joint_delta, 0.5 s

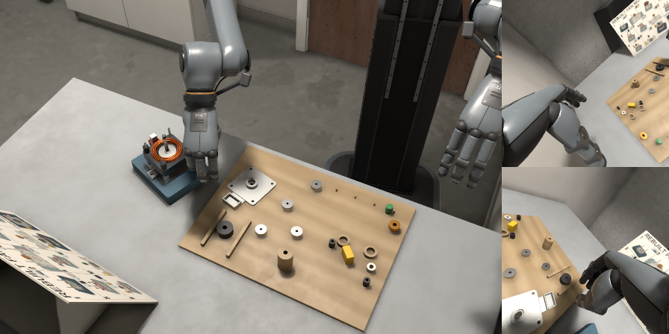R joints -11 66 -11 114 47 -44 22, 502 -397 141, 1 3 -100, 99 13 2, 20, tips 17 28 124, 25 65 124, 6 65 125, -13 40 66. L joints 24 8 -24 123 10 -103 17, 522 61 316, 0 0 -100, -93 36 0, 96, tips 17 13 122, 29 -106 123, 6 -107 125, -18 -107 121. Torso joints 775. Base. Camera 1204 -129 1038, -62 -16 -77, -22 98 -3

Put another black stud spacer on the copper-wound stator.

R681391333457430443478499t500500500i500500500r500500500 L500500501500501500500500 B500500500
